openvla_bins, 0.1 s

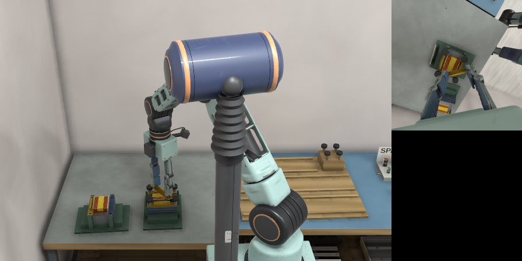R -105 170 1726, 1 86 51, 64 39 -66, 51. Base. Camera 1170, -1 -85 -52

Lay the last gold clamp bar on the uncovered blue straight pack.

106 129 127 129 148 140 78 128 128 128
